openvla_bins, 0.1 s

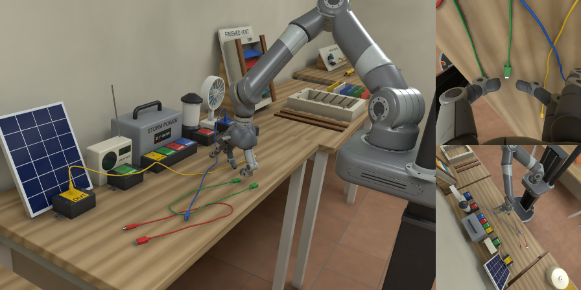R 70 87 1427, -6 89 45, -53 -40 74, 28, tips 0 -27 158, 30 122 159, 0 24 160, -30 125 157. Base. Camera 646, 9 -92 -37

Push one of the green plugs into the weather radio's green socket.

124 136 130 129 127 127 46 128 128 128 128 128 128 128 128 128 128 128 128 128 128 128
